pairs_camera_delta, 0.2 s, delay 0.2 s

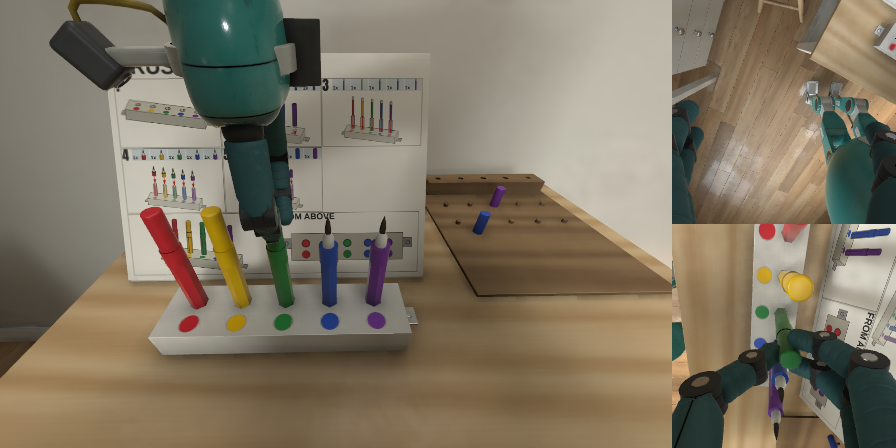R -56 -4 210, -1 76 65, -18 -64 74, 3, tips 0 -10 145, 12 11 146, -12 9 146. L -410 -86 -120, 1 80 60, 91 -25 33, 126, tips 0 75 145, 12 -74 147, -12 -74 147. Base. Head -24 37. Camera 277, 0 -80 -60

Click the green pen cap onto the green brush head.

R: position x=+0 y=-6 z=-4 grip=-3 thumb thumb_x=+0 thumb_y=+13 thumb_z=-6 index index_x=+0 index_y=-11 index_z=-4 middle middle_x=+0 middle_y=-12 middle_z=-5 | L: position x=+0 y=+0 z=-1 rotation rx=+0.1 ry=+0.0 rz=+0.0 | base forward=+0 left=+0 turn_left=+0.0
